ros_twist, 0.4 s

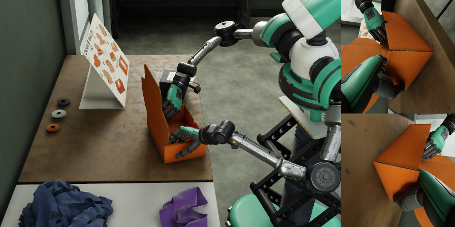R 572 -164 34, 76 -5 -65, -1 100 -8, 4, tips 15 40 122, 20 58 124, 4 58 125, -12 58 121, -27 58 109. L 568 69 37, 67 -4 -74, -4 99 -10, 16, tips 16 -33 124, 21 -65 125, 4 -63 124, -12 -61 121, -28 -62 109. Base. Camera 919 1228 1011, -23 -80 -56, -96 27 1

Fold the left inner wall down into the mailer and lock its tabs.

right_twist: {linear: {x: 0.000, y: 0.000, z: 0.000}, angular: {x: 0.00, y: 0.00, z: 0.00}}
right_gripper: {position: 0.000}
right_thumb: {thumb_x: 0.000, thumb_y: 0.000, thumb_z: 0.000}
right_index: {index_x: 0.000, index_y: 0.000, index_z: 0.000}
right_middle: {middle_x: 0.000, middle_y: 0.000, middle_z: 0.000}
right_ring: {ring_x: 0.000, ring_y: 0.000, ring_z: 0.000}
right_little: {little_x: 0.000, little_y: 0.000, little_z: 0.000}
left_twist: {linear: {x: 0.001, y: 0.005, z: 0.009}, angular: {x: -0.18, y: -0.01, z: 0.02}}
left_gripper: {position: 0.000}
left_thumb: {thumb_x: -0.002, thumb_y: 0.003, thumb_z: 0.002}
left_index: {index_x: 0.000, index_y: 0.000, index_z: 0.000}
left_middle: {middle_x: 0.000, middle_y: 0.000, middle_z: 0.000}
left_ring: {ring_x: 0.000, ring_y: 0.000, ring_z: 0.000}
left_little: {little_x: 0.000, little_y: 0.000, little_z: 0.000}
cmd_vel: {linear: {x: 0.000, y: 0.000}, angular: {z: 0.000}}
